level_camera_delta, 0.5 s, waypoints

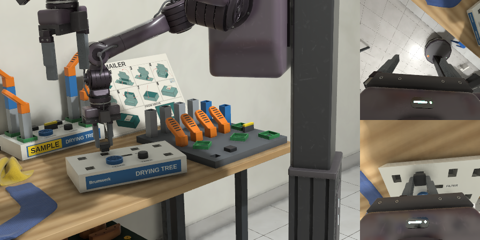R -263 518 1668, 0 100 0, 92 0 40, 31. L -234 184 1109, 0 100 0, 36 0 93, 110. Base. Camera 616, -1 26 96, 100 4 0

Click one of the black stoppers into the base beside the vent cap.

R500509500500500500470 L500500500 B500500500
